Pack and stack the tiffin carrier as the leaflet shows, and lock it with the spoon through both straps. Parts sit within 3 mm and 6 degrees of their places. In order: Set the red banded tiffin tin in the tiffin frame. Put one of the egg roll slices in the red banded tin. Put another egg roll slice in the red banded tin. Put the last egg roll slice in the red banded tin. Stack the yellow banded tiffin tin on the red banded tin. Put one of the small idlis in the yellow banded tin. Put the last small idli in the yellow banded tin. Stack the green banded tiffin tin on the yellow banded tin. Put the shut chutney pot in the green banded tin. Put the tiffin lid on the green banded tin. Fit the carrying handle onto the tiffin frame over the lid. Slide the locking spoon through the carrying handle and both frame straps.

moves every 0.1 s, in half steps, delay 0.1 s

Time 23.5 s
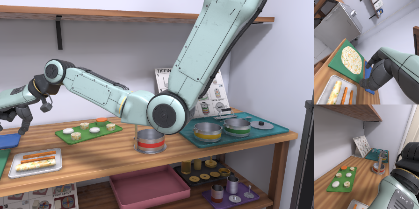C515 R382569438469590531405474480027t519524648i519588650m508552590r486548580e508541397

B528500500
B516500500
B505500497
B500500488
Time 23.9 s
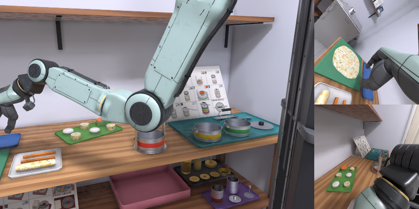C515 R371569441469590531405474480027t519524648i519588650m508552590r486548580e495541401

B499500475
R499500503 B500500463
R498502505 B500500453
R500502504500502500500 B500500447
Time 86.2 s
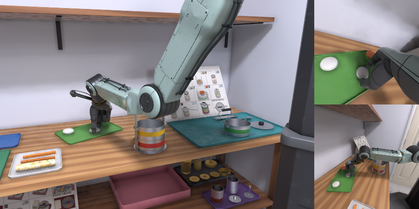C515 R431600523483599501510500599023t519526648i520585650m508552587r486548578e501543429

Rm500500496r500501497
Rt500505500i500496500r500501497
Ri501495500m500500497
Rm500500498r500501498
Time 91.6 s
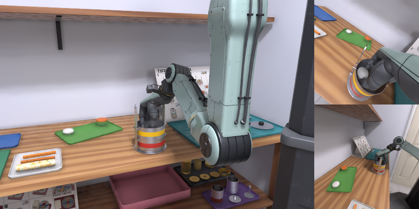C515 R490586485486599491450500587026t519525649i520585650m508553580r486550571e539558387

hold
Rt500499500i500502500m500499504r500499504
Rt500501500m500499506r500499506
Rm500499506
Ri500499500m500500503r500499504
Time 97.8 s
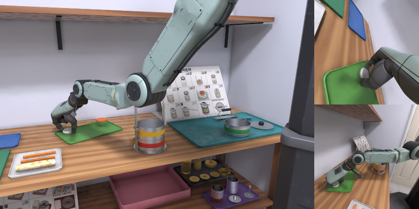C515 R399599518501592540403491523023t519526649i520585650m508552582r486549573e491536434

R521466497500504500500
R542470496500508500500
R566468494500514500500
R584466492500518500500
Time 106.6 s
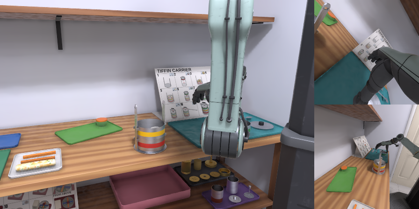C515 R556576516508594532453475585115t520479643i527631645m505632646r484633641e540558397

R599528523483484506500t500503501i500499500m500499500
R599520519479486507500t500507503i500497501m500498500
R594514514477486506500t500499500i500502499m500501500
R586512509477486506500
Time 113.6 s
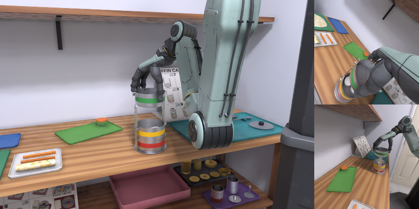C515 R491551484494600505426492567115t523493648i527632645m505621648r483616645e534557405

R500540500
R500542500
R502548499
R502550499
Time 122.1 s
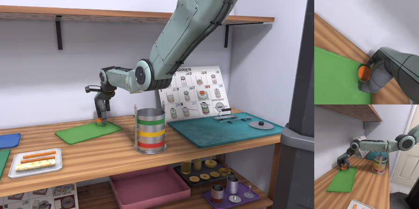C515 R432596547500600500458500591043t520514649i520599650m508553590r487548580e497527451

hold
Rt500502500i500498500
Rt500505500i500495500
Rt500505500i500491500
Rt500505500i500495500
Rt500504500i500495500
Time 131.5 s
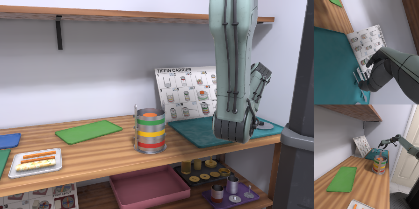C515 R583574531521584549435475571036t520518648i519593650m508553589r487548579e551555413

R588530534490504487500
R591530531490504487500
R592530528490504487500
R593530526490504487500
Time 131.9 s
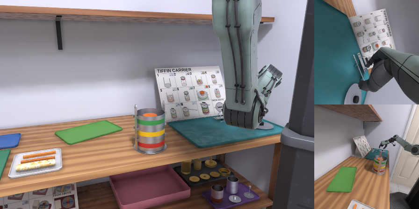C515 R604581539530585543435486574036t520518648i519593650m508553589r487548579e562549425

R587528522491504489500
R578526517492504488500
R557518509494504492500
R533510505498502495500
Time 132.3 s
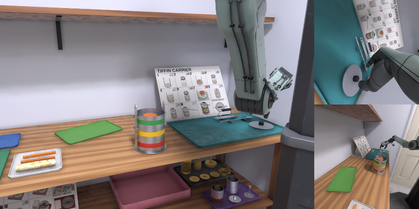C515 R625589544539585535436498577036t520518648i519593650m508553589r487548579e572542435

R516506501498502496500
R507502501
R503500501
hold
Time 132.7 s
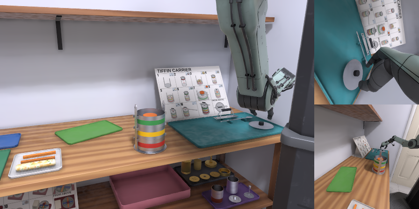C515 R629590544541585533437500577036t520518648i519593650m508553589r487548579e575539437

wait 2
Rt500503500i500496500
Rt500507500i500495500
Rt500510500i500495500
Rt500504500i500494500
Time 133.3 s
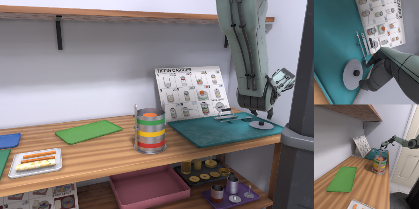C515 R629590544541585533437500578030t520522649i520590650m508553589r487548579e575539437

Rt499503500i500494500
Rt499502500
Rt500503500
Rt501504500i501494499
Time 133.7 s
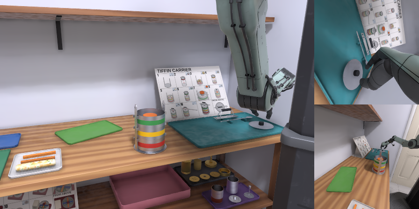C515 R629590544541585533437500578022t519527649i520584650m508553589r487548579e575539437

R500508500t501500500i500499500
R500522500t500501500i500501500
R500530500
R500532500
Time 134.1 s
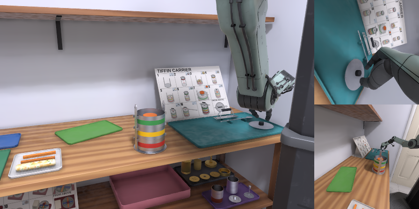C515 R629593544541585533437500577020t520529649i520583650m508553589r487548579e575539437

R500526500
R500520500
R499512498
hold
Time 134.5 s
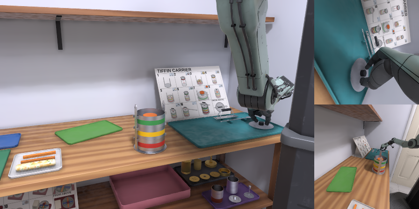C515 R629598544541585533437500577020t520529649i520583650m508553589r487548579e575539437

hold
R500500500
hold
Rt500503500i500496500
Rt500507500i501493500
Rt500510500i501490500
Rt500511500i501489500
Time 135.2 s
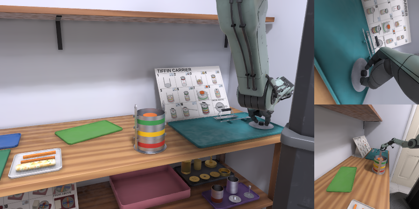C515 R629599544541585533437500577018t520531649i520582650m508553589r487548579e575539437

Rt500502499i500497499
Rt501504498i501495498m500500497r500500497
Rt501505497i501494497m500500496r500500496
Rt500508498i501492498
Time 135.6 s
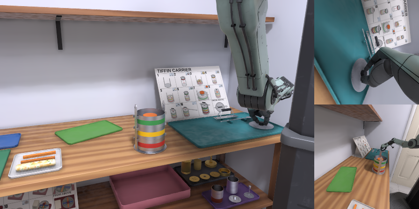C515 R629599544541585533437500578009t520536649i521575650m508553589r487548579e575539437

Rm500500496r500500496
Rt500508499m500500496
Rm500500496r500500497
R500490500t501509498i501492498m500500496r500501497
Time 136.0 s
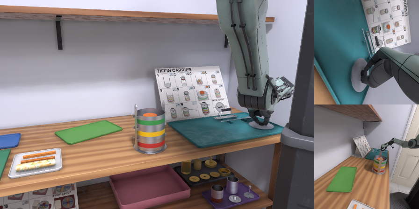C515 R629599544541585534437500577008t519536648i521574650m508553583r487548574e575539437

R500474500m500500496r500501497
R485458496499496498500r500501497
R460452490499492498500m500500497r500501497
R436452481500490500500
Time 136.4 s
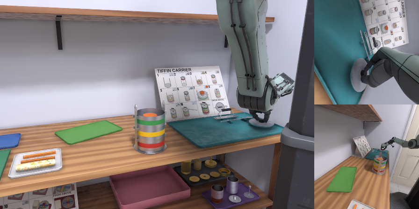C515 R629595544541585534436500577008t519537648i521575650m508553579r487549571e574540436

R418454474500486500500m500501498r500501498
R409456469500484500500
R406458464500484500500
R405460460499482503500
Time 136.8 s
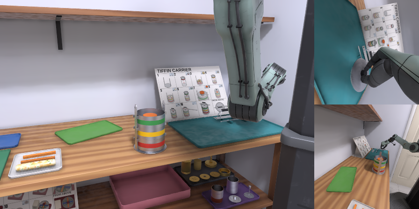C515 R611583539538584538429500570008t520537648i521575650m508554576r486551568e565546429

R406462457499482503500
R409462456498482501500
R409462454498480501500
R409462454499480503500
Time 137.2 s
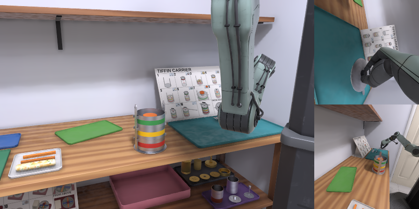C515 R590574529533585542420501560008t520537648i521575650m508554576r486551567e556552421

R408464452499480503500
R409464451498478501500
R409464454500478500500
R408464457501476502500
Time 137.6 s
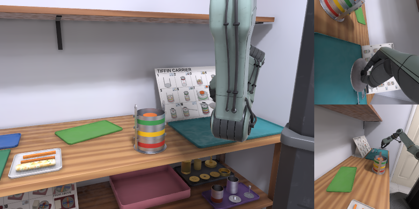C515 R570566519526585547412501547008t520537648i521575650m508554576r486551567e550555414

R407464455499476503500
R407466455498476501500
R406468457498474501500
R405468460498472501500
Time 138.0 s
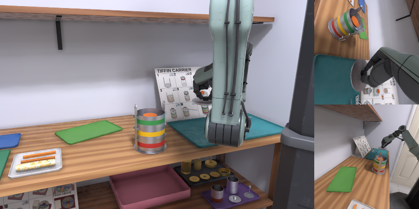C515 R549558509517584551405501531008t520537648i521575650m508554576r486551567e545556409

R405468460499472503500
R406470457499470503500
R405474456498470501500
R404476454499470503500
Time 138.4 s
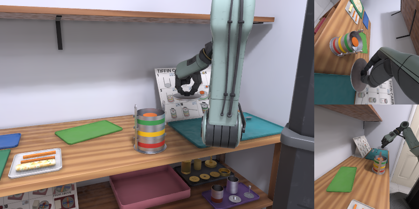C515 R528551500507585553401501511008t520537648i521575650m508554576r486551567e541557408

R404482454499468503500
R407492459498468501500
R412506466499470503500
R427512474499476503500
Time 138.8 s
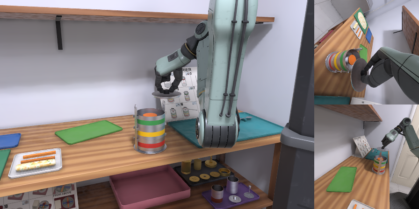C515 R506547490495585553401501488008t520537648i521575650m508554576r486551567e538557407

R449512484499482503500
R469508490499488503500
R485504496
hold
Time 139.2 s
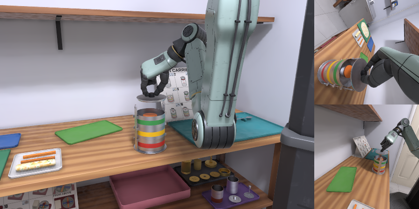C515 R495549486488585551403501476008t520537648i521575650m508554576r486551567e536557406

R497500499
hold
R500500500500498500500
hold
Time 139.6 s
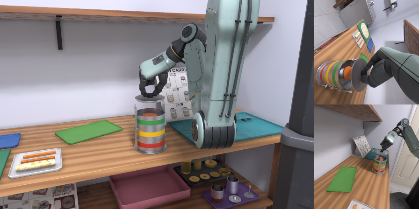C515 R493550485487585551403500474008t520537648i521575650m508554576r486551567e536557406

hold
hold
R500508500
R500520500501502502500
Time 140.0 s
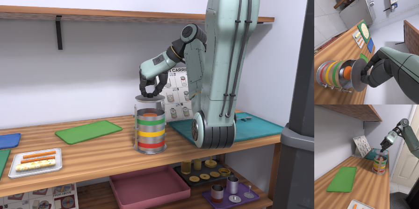C515 R493550485486585551404500474008t520537648i521575650m508554576r486551567e536557406

R500526500
R502528499500500500500
R501530497
R500530500
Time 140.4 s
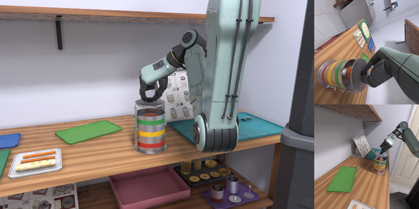C515 R493555485486585551403500474008t520537648i521575650m508554576r486551567e537558402

R500528500
R500524500
R499520498
R499514498
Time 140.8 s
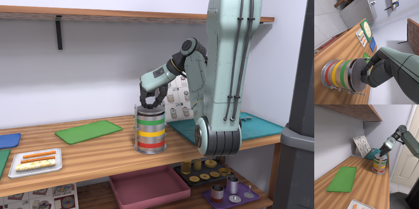C515 R493562485486585551403500474008t520537648i521575650m508554576r486551567e537558397

R500508500
hold
hold
hold
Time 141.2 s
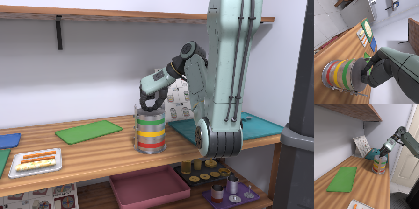C515 R493564485486585551403500474008t520537648i521575650m508554576r486551567e537558396

Rt501504499i501496499r500501500
Rt501500500i500499500r500500501
Rt500499500i500501500r500499500
Rr500499500
Rt500499500i500501500
Ri500501500
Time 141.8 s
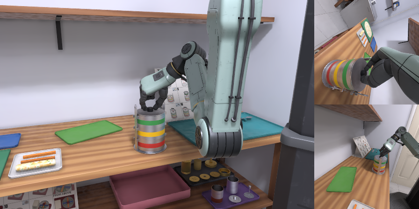C515 R493564485486585551403500474011t520535649i521576650m508554576r487550568e537558396

Rt499496500i499504500
Rt499497500i499503500
Rt500498500m500499503r500499503
Rm500497505r500499506
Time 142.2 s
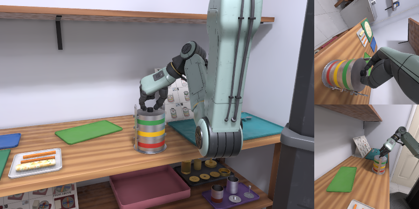C515 R493564485486585551403500474015t519532649i520579650m508554576r487550568e537558396

Rm500499509r500499506
Rm500501506r500499507
Rm500500504r500499506
Rm499500503r500500505
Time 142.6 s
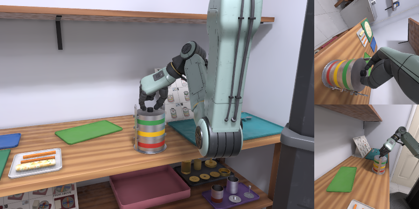C515 R493564485486585551403500474015t520532649i520580650m509552583r487549573e537558396

Rm499500503
R500490500
R500472500m500500503
R509460509501504502500
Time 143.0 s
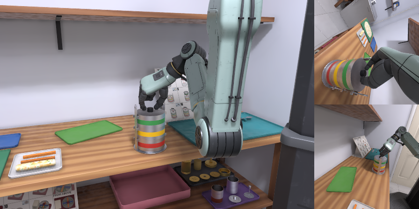C515 R493563485486585551403500474015t520532649i520580650m508552587r487549579e537558396

R524458524503508507500m500500502
R545460541508514512500
R565466556511520515500
R576478564512524517500
